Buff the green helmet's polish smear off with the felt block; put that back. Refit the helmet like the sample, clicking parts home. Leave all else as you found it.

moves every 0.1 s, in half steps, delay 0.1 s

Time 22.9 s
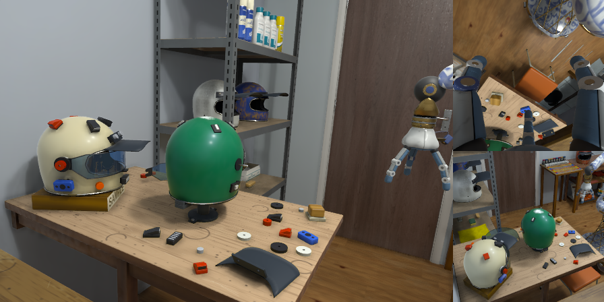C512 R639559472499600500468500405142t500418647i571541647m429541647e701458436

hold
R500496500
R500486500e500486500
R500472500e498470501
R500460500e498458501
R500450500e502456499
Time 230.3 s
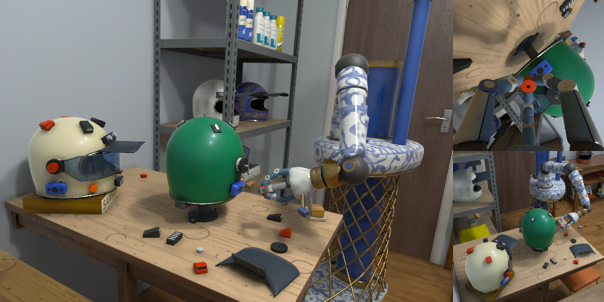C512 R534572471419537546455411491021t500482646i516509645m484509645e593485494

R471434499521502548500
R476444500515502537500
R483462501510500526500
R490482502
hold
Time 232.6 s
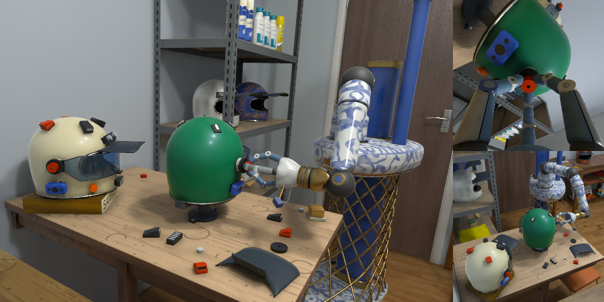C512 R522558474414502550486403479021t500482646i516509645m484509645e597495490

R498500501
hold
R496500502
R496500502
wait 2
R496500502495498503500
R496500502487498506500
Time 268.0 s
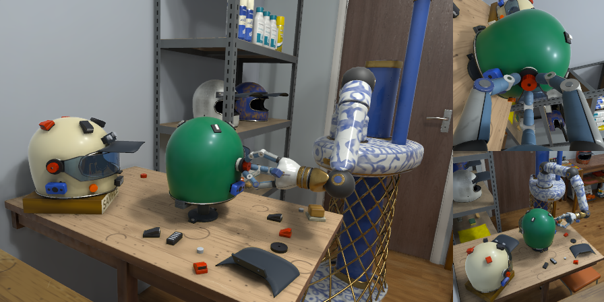C512 R522558474414501550532424557030t500477646i519511646m479512646e598495490

R500500500581500452500
R500500500580500453500t500499500
R498500501581500452500
R498500501581500452500
R500500500578500454500
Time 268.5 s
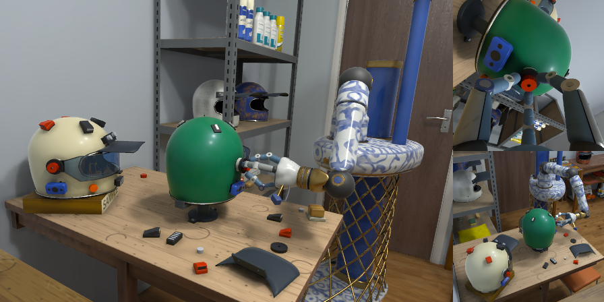C512 R522558474414501550491401487033t500475647i521512647m479512647e596495491

R500500500556500469500
R498500501523500487500
R497500504
R499498503500500500500
hold
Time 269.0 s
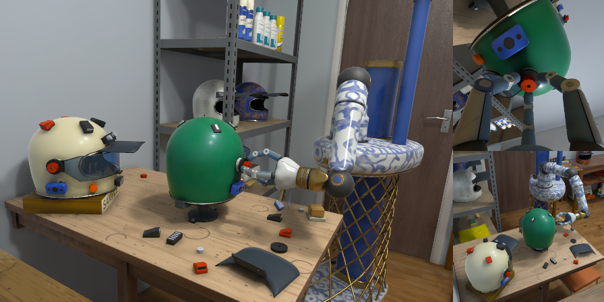C512 R521558474414501550474414457033t500475647i521512647m479512647e595495491

R500500500
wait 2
Rt500505500i496498500m504497500
Rt500511500i495497500m509495500
Rt500506500i495497500m505497500
Rt500503500i495497500m501500500
Rt500505498i496498498m506496497
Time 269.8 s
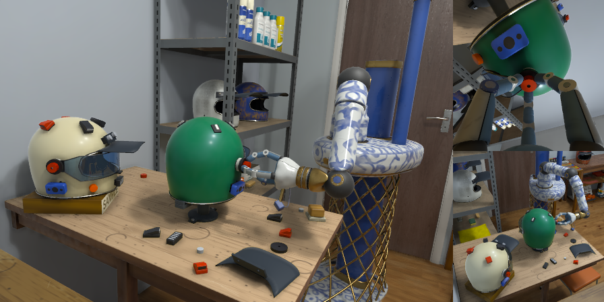C512 R522558474414501550474414457024t500481648i518510647m482511648e595495491

Rt500514494i485492492m518490491
Rt500519490i479488487m524486486
hold
hold
hold
Ri479490488m523486486
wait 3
R500498500479500512500
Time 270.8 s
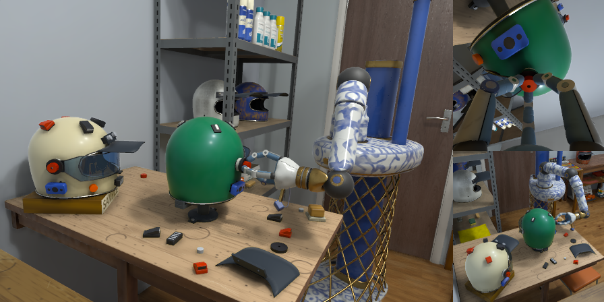C512 R521558475414501550474414457021t500483647i516508646m483510647e595495491

R502496499458498524500
R502496499451498528500
R502496499451500528500t500520490i476490486m525485484
R502498499451500528500t500522488i473489483m527484481
R500498500451500528500t500525486i470488480m529482478e509500496
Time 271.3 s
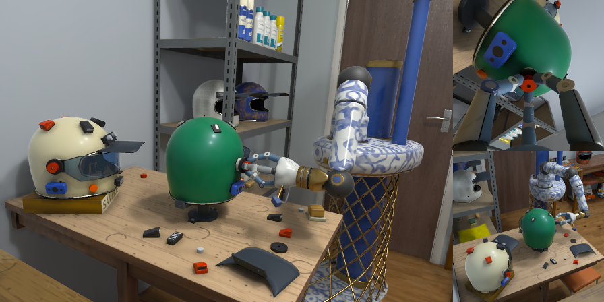C512 R521558474413501550492401487021t500482647i517507646m484509647e595495491

R502498499451500528500m529482479
R502498499451500528500
R502498499451500528500i471489481
R502498499451500528500
R503498501451500528500
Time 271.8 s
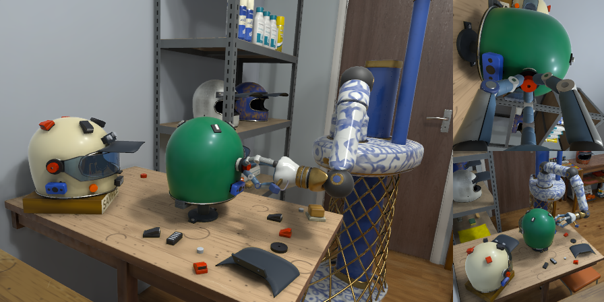C512 R521558474413501550517407532020t500483647i516507646m483509647e597495490

R503498501451500528500
R503498501452500529500
R503498501452500529500
R503498501451500528500
R503498501449500529500
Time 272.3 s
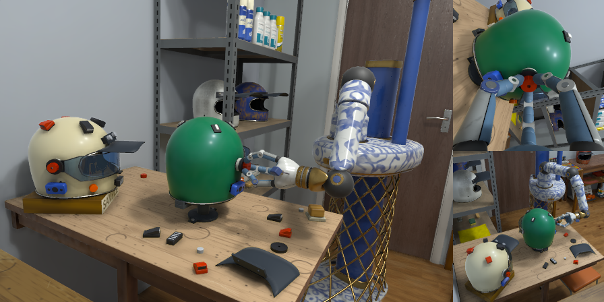C512 R521558474413501550538437568020t500483647i516508646m484509647e597495490

R503498501451500528500
R503498501451500528500
R503498501451500528500t500524487i470490481
R503500501452502529500
R503500501452502529500
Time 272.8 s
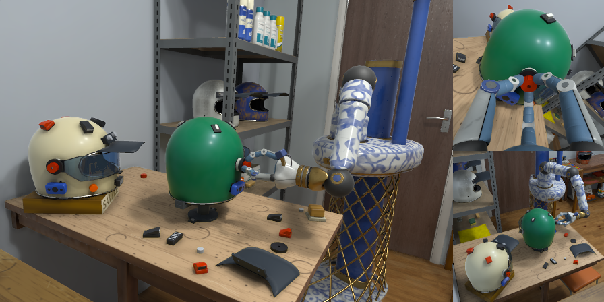C512 R521558474413502549549485586020t500483647i516508646m484510647e598494490

R503500501449500529500
R503500501449500529500
R503500501451500528500
R503500501451500528500t500523487m528480479
R503500501451500528500e512500497
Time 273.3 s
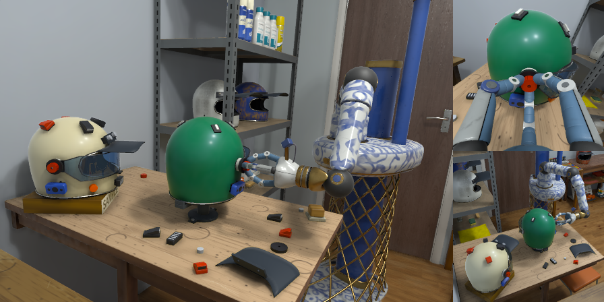C512 R521558474413501550547536581020t500484646i517508646m485511647e599494489

R503500501451500528500i469490480m527478479
R503500501451502528500
R503500501449502529500
R503500501451500528500i468491480m526477479
R503500501451500528500
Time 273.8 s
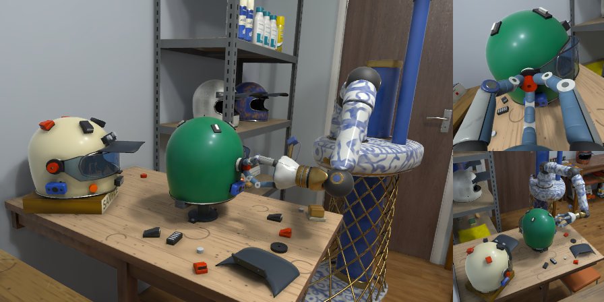C512 R521558474413501550532578554020t500484646i517507646m486512647e601495489

R502500499453500527500i467493480m525475478
R502500499464500522500
R502500499476500514500i467494480m524473478
R502502499483500510500
R502500499483500510500
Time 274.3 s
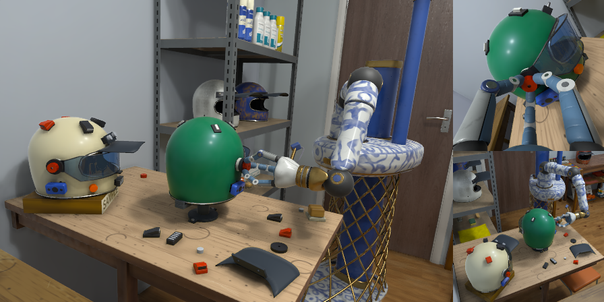C512 R521558474413501550514596522020t500484646i517507646m486512647e602495488

R502500499482500509500
R502500499482500509500
R502500499483500510500i467495480m524472478
R502500499483500510500
R502500499483500510500
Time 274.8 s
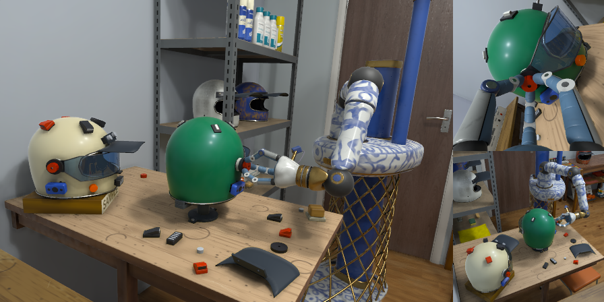C512 R521558475413501550505600507020t500484646i517507646m486512647e602495488

R502500499483500510500
R500500500505500497500t501523487i466496480m523471478
hold
hold
hold
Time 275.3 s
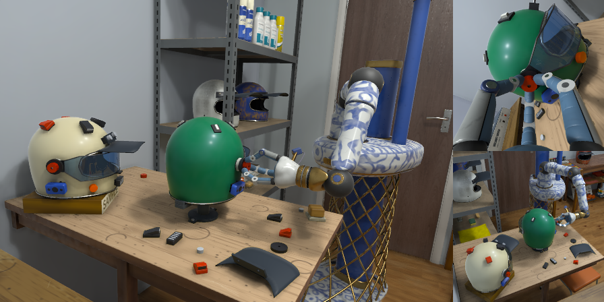C512 R521558475413501550503600504020t500484646i516509646m485511647e602495488

hold
Rt500513494i481495491m515484490
Rt500501499i498499499m502499499
Rt500499500i501500500m500501500
Rt500499500i500501500m499500500
Rt500499500i500501500m498500500
Rt500498499i501502499m497500499
Rt500491499i506505499m493502499
Rt500489500i510507500m491504500
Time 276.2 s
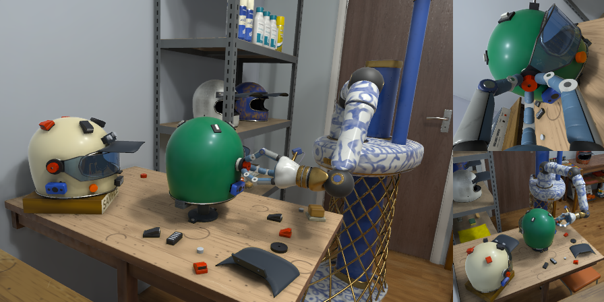C512 R521558474413501550503600504027t500480646i519511646m482512647e603495488

Ri507504500m493503500
Ri503501500
Rt500499500
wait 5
R502498499
R504498498
